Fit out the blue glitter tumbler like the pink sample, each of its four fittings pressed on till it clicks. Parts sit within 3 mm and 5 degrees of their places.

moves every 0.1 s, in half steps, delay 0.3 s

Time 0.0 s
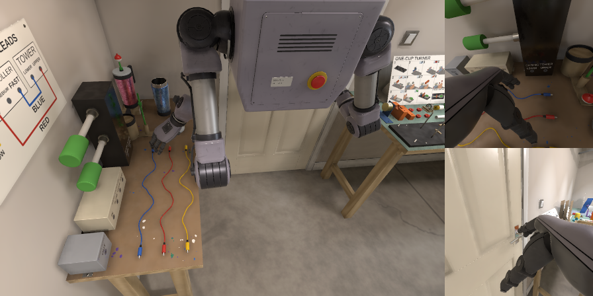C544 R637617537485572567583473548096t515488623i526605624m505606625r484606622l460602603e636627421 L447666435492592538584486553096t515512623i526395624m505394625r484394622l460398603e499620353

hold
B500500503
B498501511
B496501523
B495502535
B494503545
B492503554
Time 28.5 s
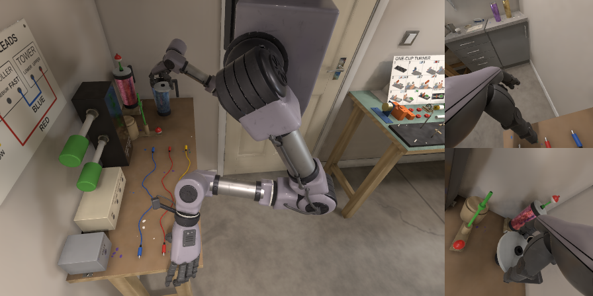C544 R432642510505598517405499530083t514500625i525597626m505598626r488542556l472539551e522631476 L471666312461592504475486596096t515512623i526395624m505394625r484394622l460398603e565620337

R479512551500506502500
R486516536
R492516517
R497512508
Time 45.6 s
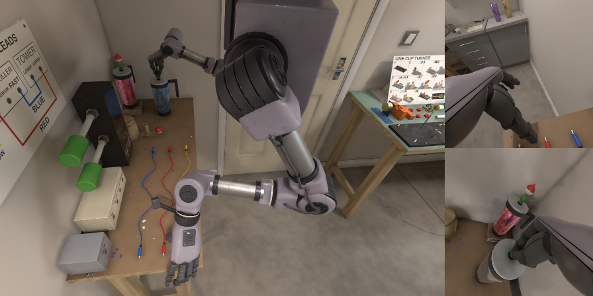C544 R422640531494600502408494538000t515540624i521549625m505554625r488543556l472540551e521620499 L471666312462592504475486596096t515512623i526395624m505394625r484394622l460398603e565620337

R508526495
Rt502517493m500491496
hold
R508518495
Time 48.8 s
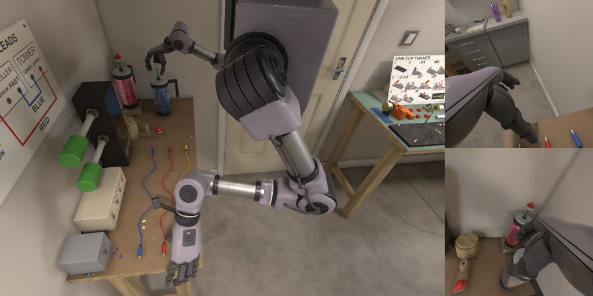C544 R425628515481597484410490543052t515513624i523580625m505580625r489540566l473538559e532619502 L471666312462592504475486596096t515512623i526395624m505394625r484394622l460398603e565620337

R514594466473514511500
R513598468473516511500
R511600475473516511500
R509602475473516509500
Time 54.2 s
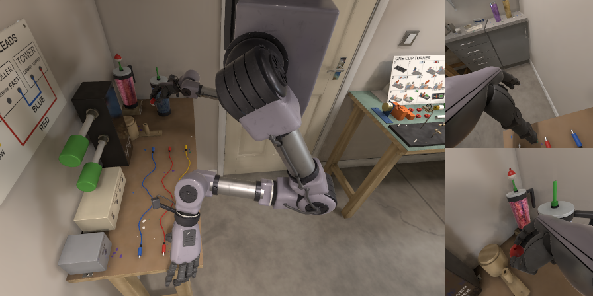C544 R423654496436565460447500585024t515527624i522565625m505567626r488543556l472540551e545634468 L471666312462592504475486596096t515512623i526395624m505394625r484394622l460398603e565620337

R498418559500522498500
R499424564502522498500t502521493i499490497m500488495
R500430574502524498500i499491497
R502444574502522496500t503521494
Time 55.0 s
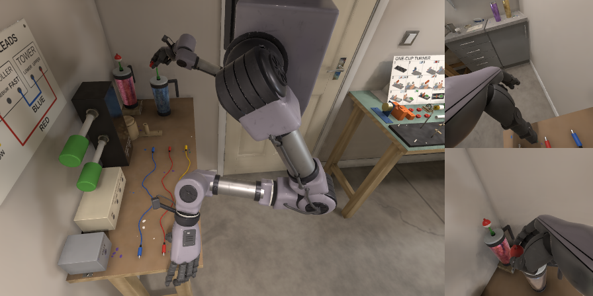C544 R422622522427566483478500597025t515527624i522565625m505567625r488543556l472540551e537626491 L471666312461592504475486596096t515512623i526395624m505394625r484394622l460398603e565620337

R502510514500506500500
R500508504t502524492
R500506500500502500500m500487495
R500502500t502523493i499489497
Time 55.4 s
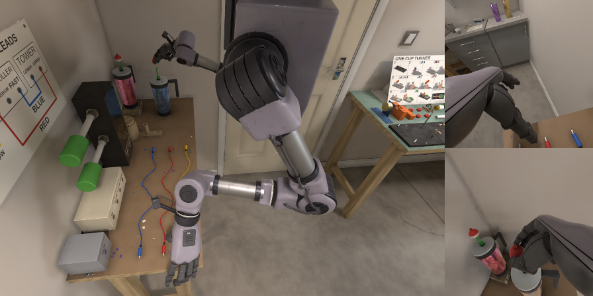C544 R424622531426567490486500599024t515527624i522565625m505567626r488543556l472540551e537622497 L471666312462592504475486596096t515512623i526395624m505394625r484394622l460398603e565620337

Rt502522493i499490497
hold
Rt502521493m500488495
hold
Rt502521494i499491497
Rt503522493
R500502502t503524492i499489497m500487495
R498506502
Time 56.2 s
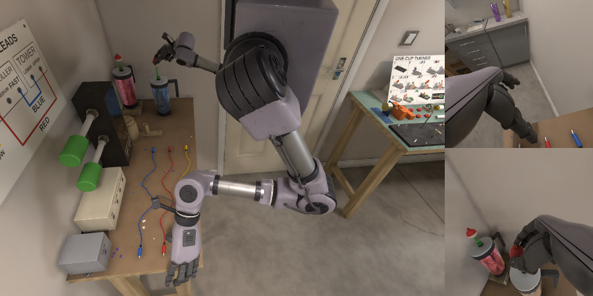C544 R424623531426567491488500599025t515527624i522565625m505567626r488543556l472540551e537623497 L471666312462592504475486596096t515512623i526395624m505394625r484394622l460398603e565620337

R496510504502500500500t503525492m500486495
R496510502i499489496
R498510502
R500512502t503524492m500487495
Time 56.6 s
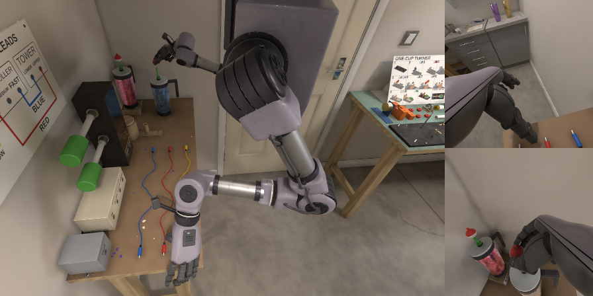C544 R424623531426567491488500599024t515527624i522565625m505567625r488543556l472540551e537623496 L471666312462592504475486596096t515512623i526395624m505394625r484394622l460398603e565620337

R500512502
R500510500
R500510500
R500512500
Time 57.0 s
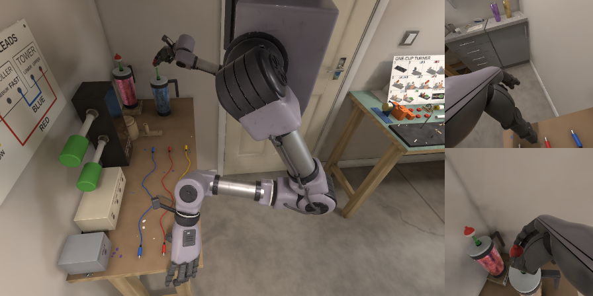C544 R423626532426567491487499599024t515527624i522565625m505567626r488543556l472540551e537624495 L471666312462592504475486596096t515512623i526395624m505394625r484394622l460398603e565620337

R500512500
R500512500
R500508500
R500504500
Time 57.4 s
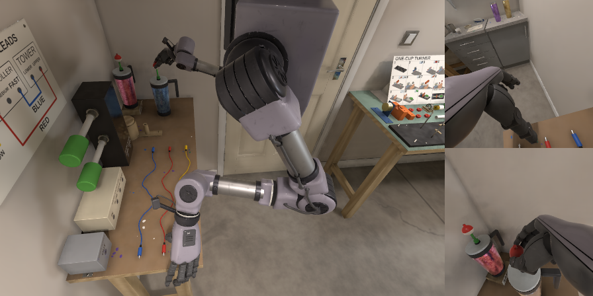C544 R423628532426567491488499599024t515527624i522565625m505567626r488543556l472540551e537624494 L471666312462592504475486596096t515512623i526395624m505394625r484394622l460398603e565620337

hold
hold
R500506500
R502512500t502525492i499489497m500486495
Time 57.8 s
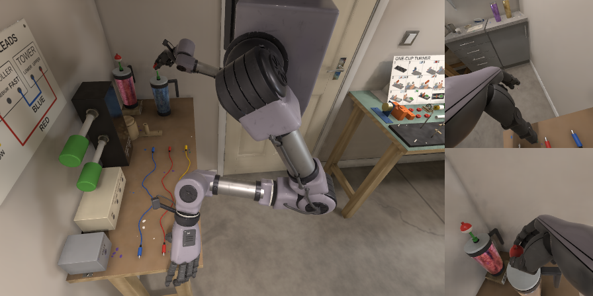C544 R423630532426567491487499599024t515527624i522565625m505567626r488543556l472540551e538625493 L471666312462592504475486596096t515512623i526395624m505394625r484394622l460398603e565620337

R502518498498500498500
R504522498
R504526498
R504526498498502496500
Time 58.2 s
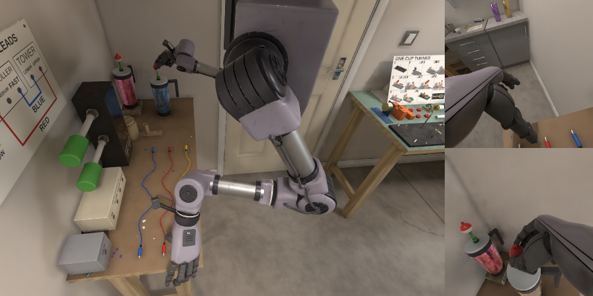C544 R423630532426567491487499599024t516527624i522565625m505567625r488543556l472540551e538625493 L471666312461592504475486596096t515512623i526395624m505394625r484394622l460398603e565620337

Rt501526491
hold
R502518498t501527490i499487496m500486494
R502512498500500498500t501528490
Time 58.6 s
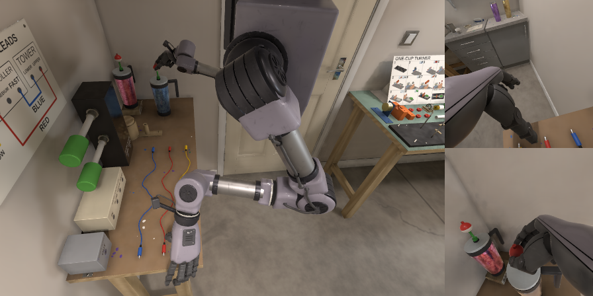C544 R423631532426567491487499599024t517527624i522566625m505567625r488543556l472540551e538625493 L471666312461592504475486596096t515512623i526395624m505394625r484394622l460398603e565620337

R500508500m500485494
R500504500t502529490
R500502500t502528490
R500504500500500500500
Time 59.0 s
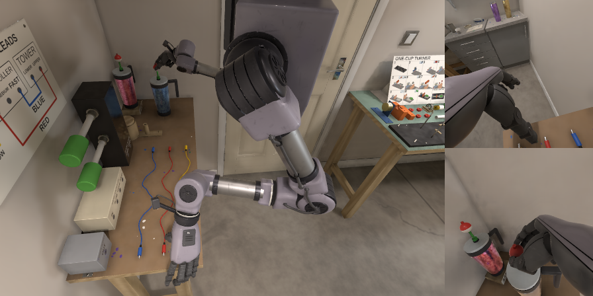C544 R423631532426567491487499599024t516527624i522566625m505567625r488543556l472540551e538625493 L471666312461592504475486596096t515512623i526395624m505394625r484394622l460398603e565620337

Rt502526491i499488497m500486495
Rt502525492i499489497m500487495
Rt501519495i499492498m500490497
R500502500t500506499i500497499m500496499
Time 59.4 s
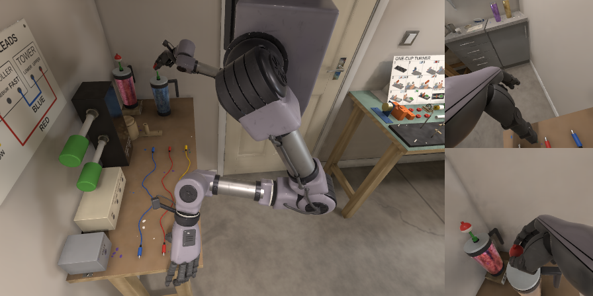C544 R423630532426567491487499599024t516527624i522565625m505567625r488543556l472540551e538625493 L471666312462592504475486596096t515512623i526395624m505394625r484394622l460398603e565621337

Rt500500499i500501500m500500499
Rt500500499m500501500
R500500498t500500499i500501500
R500498500t500499500i500501500m500501500
R500496500t500498501i500503500m500503500
R502490500t500493501i501507500m500507500r500499503l500499502
R506482501t499491500i501510500m500509499r500498506l500499504
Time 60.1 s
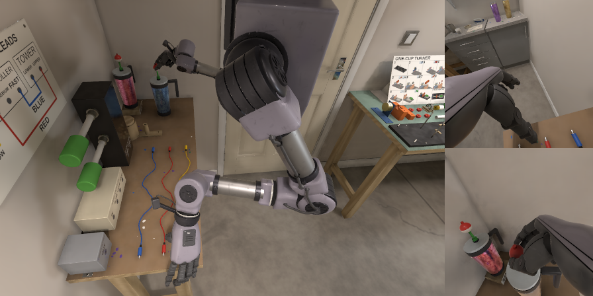C544 R423630532426567491487499599028t516525624i522567625m505569626r488543556l472540551e538625493 L471666312462592504475486596096t515512623i526395624m505394625r484394622l460398603e565620337

R514468502t499490500i501511500m500510500r500498508l500499504
R522456500500502500500t499490500i501511500m500510500l500499505
R530452485500510504500t500490500i501511500m500510500r500500504l500499504
R537450468499520508500t500492500i501509500m500508500r500500502l500499504
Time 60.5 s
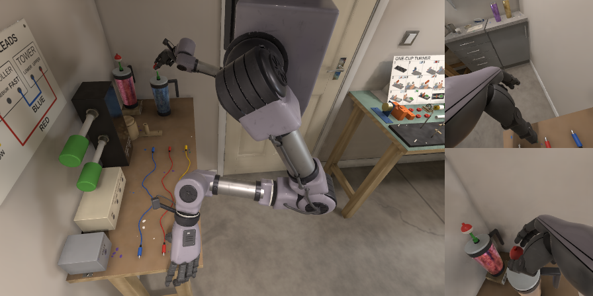C544 R423629532426567491487499599037t516520625i523572625m505573626r488542557l472540552e538624495 L471666312462592504475486596096t515512623i526395624m505394625r484394622l460398603e565620337

R542454447499526510500i500505500
R545456435499530512500r500500501
R538466442499526512500t500499500
R529474455501520508500
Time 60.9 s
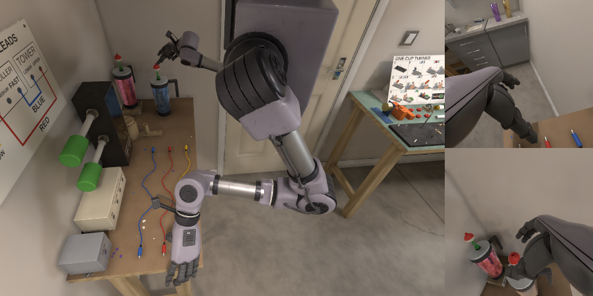C544 R430618529424565497495499600066t515507624i524588625m505587625r489540565l473538558e542623497 L471666312462592504475486596096t515512623i526395624m505394625r484394622l460398603e565620337

R519482470500514504500
R512488481500508504500
R507494491500504502500
hold
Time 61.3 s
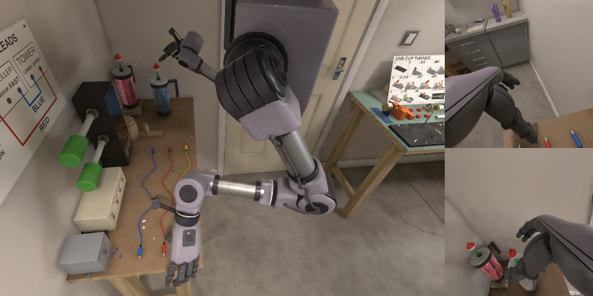C544 R438610518420559511513499599070t515504624i524589625m505589625r489540566l473538559e537633474 L471666312462592503475486596096t515512623i526395624m505394625r484394622l460398603e565620337

hold
hold
hold
hold
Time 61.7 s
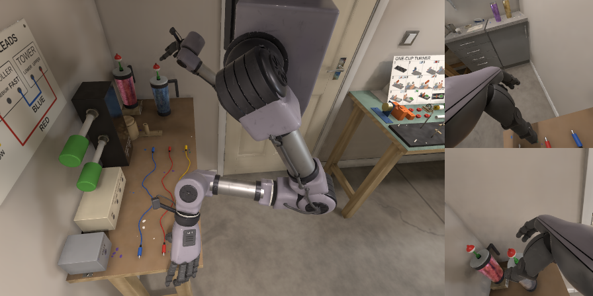C544 R440608515420557515517499598070t515504624i524589625m505589625r489540566l473538559e534634467 L471666312462592503475486596096t515512623i526395624m505394625r484394622l460398603e565620337

hold
hold
hold
hold
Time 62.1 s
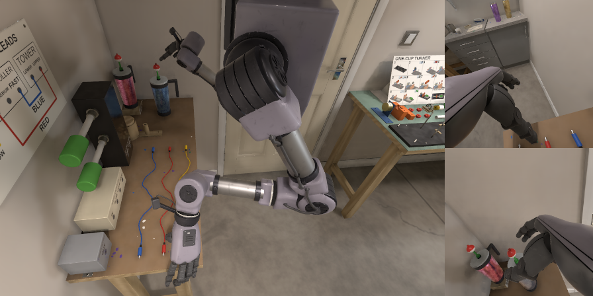C544 R440608515420557515517499598070t515504624i524589625m505589625r489540566l473538559e534634467 L471666312462592504475486596096t515512623i526395624m505394625r484394622l460398603e565620337

hold
hold
hold
hold
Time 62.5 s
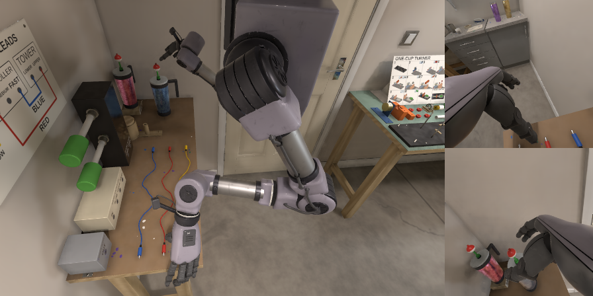C544 R440608515420558515517499598070t515504624i524589625m505589625r489540566l473538559e534634467 L471666312462592504475486596096t515512623i526395624m505394625r484394622l460398603e565620337

done
